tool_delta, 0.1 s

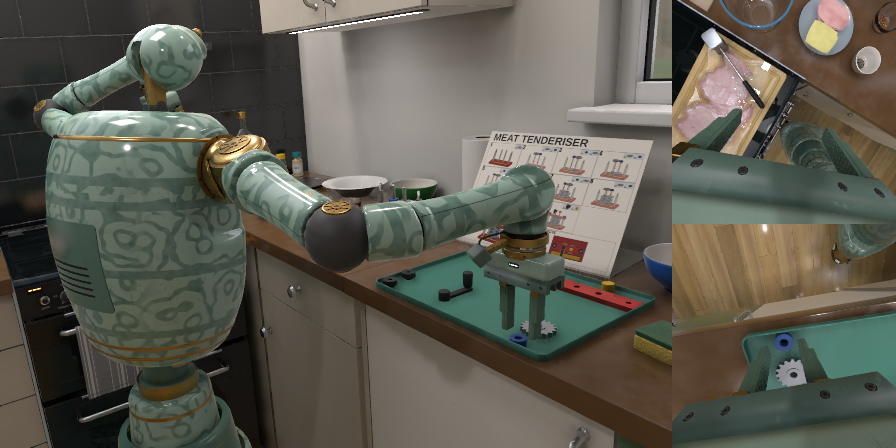R 263 411 805, -1 100 -1, -61 0 79, 38. L -452 162 1549, 18 96 23, 78 0 -62, 110. Base. Camera 446, -2 27 96, 100 6 0

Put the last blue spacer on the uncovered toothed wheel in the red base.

R501501508500500500500 L500500500 B500500500
